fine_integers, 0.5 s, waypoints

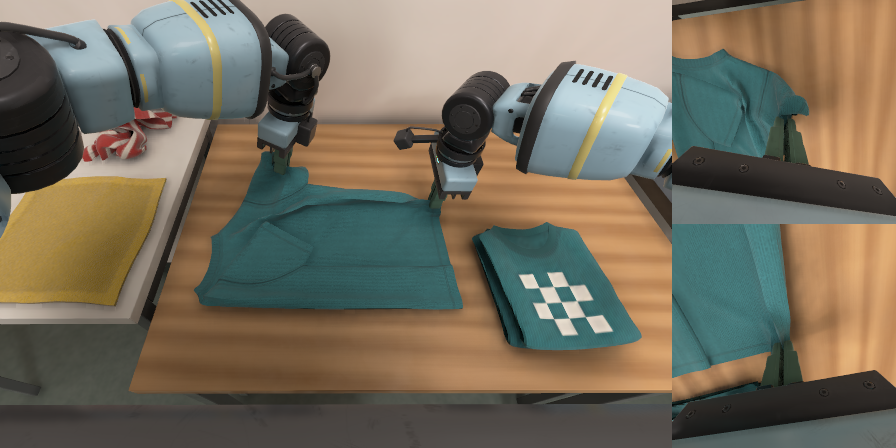R 581 -188 41, 5 1 -100, 100 0 5, 3. L 620 97 94, 2 21 -98, 94 -34 -6, 4. Base. Head 0 54. Camera 183 0 513, 59 0 -81, 0 -100 0
58052,-18798,4136,22015,22018,670,262,61959,9741,9421,-24333,-16957,-2031,384,0,0,0,-14,9424

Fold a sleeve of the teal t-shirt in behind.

56174,-18814,5042,21502,21339,1845,425,57005,9791,11646,-21571,-19439,-4009,542,1,-2,0,-25,9418
